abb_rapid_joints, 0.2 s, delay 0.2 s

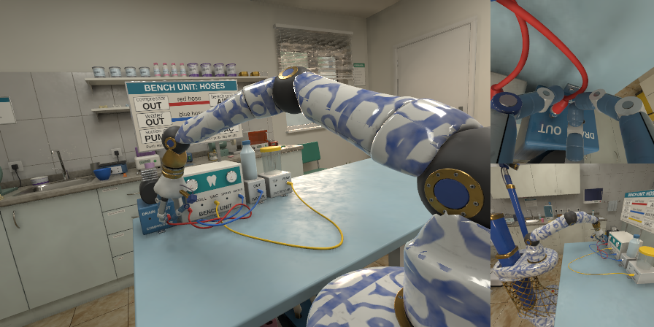R joints 10 61 59 74 -62 51 -33, 681 246 59, 35 19 -92, 1 98 21, 11, tips 0 -19 145, 7 8 142, -6 8 144. Torso joints 497. Base. Camera -29 306 299, 89 -43 -16, -45 -88 -12
MoveAbsJ [10.1,60.8,58.7,73.7,-61.9,50.7,-33.1], vmax, fine, tool0;
g_MoveTo 10.9;
Set_thumb [0.0,-19.1,145.3];
Set_index [7.3,8.1,141.9];
Set_middle [-6.5,8.2,144.2];
Set_torso [496.6];
Set_base [0.0,0.0,0.0];

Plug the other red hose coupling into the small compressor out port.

MoveAbsJ [11.7,60.7,60.0,76.3,-60.9,47.6,-32.5], vmax, fine, tool0;
g_MoveTo 23.4;
Set_thumb [0.0,-19.2,146.2];
Set_index [17.4,9.3,146.5];
Set_middle [-16.3,10.5,146.2];
Set_base [-0.2,0.0,0.0];
